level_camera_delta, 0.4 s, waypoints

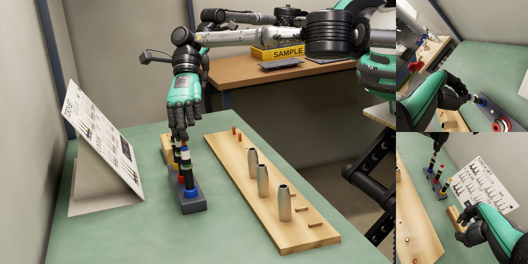R -39 336 1416, 0 100 0, -75 0 -66, 17, tips 15 31 124, 24 63 126, 6 63 125, -10 40 66, -21 39 59. L -80 350 1023, 1 100 -1, 18 1 98, 0, tips 15 -41 124, 24 -54 125, 6 -56 126, -10 -41 63, -21 -39 57. Base. Camera 519, -4 32 95, 99 12 0

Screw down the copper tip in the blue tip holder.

R500500499500500500499t500500500i500501500m500500500r500500499l501500500 L503501498501582500500t501488496i498505498m500507497r500500496l500500496 B500500500
